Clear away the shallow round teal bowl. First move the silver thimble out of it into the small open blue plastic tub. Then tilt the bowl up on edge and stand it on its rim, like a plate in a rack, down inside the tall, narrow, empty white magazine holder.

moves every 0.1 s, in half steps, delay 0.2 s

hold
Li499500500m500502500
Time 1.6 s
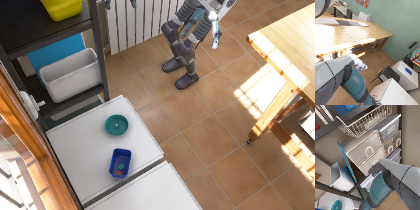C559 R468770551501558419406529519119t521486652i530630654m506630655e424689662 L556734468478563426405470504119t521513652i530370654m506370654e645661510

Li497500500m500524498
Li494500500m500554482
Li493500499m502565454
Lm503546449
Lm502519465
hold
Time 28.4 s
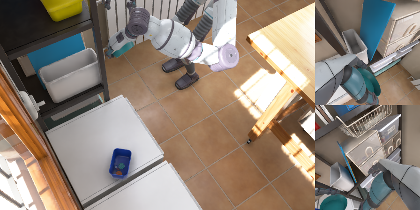C559 R468770551501558419406529519119t521486652i530630654m506630655e423689663 L477782496517588543585465539107t527495655i530369653m507367653e592778482

L475478506489506505500
L457464510483510506500
L442456508476510510500
L436452499472506513500
L436454491473502517500
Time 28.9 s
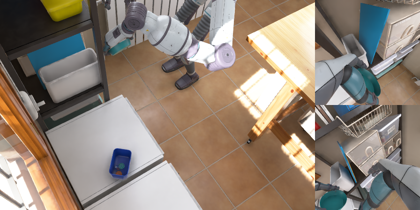C559 R469770550501558419406529519119t521486652i530630654m506630655e423689662 L472778497516592536588470537107t527495655i530369653m507367653e585776481

L438458480472498521500
L438464474471496524500
L439476470471494524500
L439486468473492523500
L445496468476492520500
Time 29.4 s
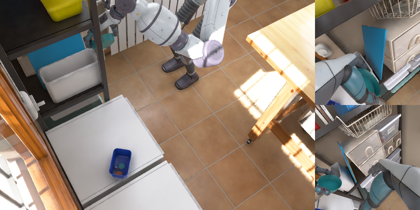C559 R468770551501558419406529519119t521486652i530630654m506630655e423689662 L454766492502599510591494541107t527495655i530369653m507367653e572772481

L452504471480492517500e491506504
L454510470481492515500e489506505
L454514470482492511500
L456518470483492508500
L456522470485494508500
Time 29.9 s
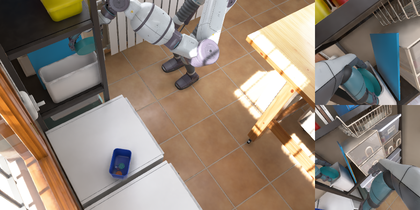C559 R468770551501558419406529519119t521486652i530630654m506630655e423689662 L438765483485598489587518546107t527495655i530369653m507367653e567773482

L460530471487494505500
L464536472488494503500
L471544474490494502500
L479552480494496499500
L490560484497496497500e502518508
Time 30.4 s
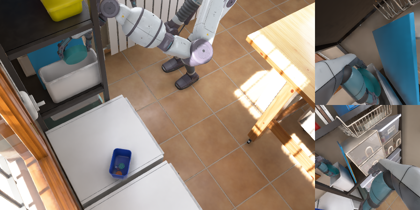C559 R468770551501558419406529519119t521486652i530630654m506630655e423689662 L426771474482595476583528549107t527495655i530369653m507367653e561776485

L495560489499496496500e503514505
L500558492501496496500
L501560494502498493500
L501560496505498495500
L501558498505498495500
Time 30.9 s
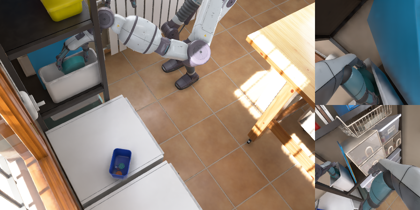C559 R468771551501558419406529519119t521486652i530630654m506630655e423689662 L423787470486595473582526551107t527495655i530369653m507367653e561780487

L503554497505500495500
L501550496505500497500
L501544496505498497500e503508503
L501540498505498497500
L501532498504500499500
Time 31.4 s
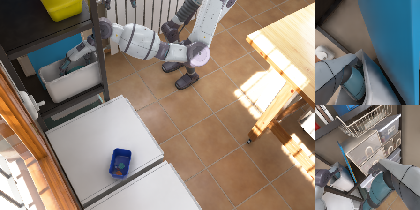C559 R468770551501558419406529519119t521486652i530630654m506630655e423689662 L424802469491597478582520553107t527495655i530369653m507367653e561786490

L500528500502500500500
L500522500
L500516500502500500500
L500510500
L500506500
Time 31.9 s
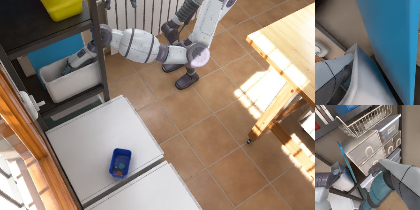C559 R468770551501558419406529519119t521486652i530630654m506630655e423689662 L424811469493598481582517555107t527495655i530369653m507367653e562788491

hold
hold
Lt497501501i501496499m500490498
Lt497497501i501496498
Lt497497501i501495498m500490497
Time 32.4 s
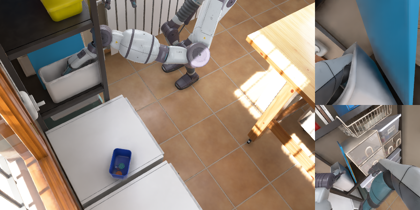C559 R468770551501558419406529519119t521486652i530630654m506630655e423689662 L424812469493598481582516555107t527495655i530369653m507366653e562788491

Lt498504500i501491496m500493498
Lt499510499m500497500
Lt499515497m500500501
Lt498517496m499502502
Lt498513496
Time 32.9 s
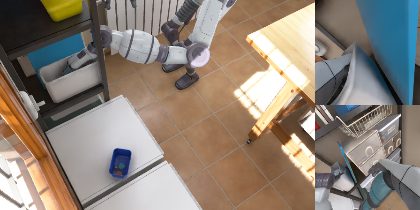C559 R468770551501558419406529519119t521486652i530630654m506630655e423689663 L424812469493598481582516555119t523501655i531360649m507353651e562788491

Lm499500501
Lt500503499
hold
Lt500501500
L500498500
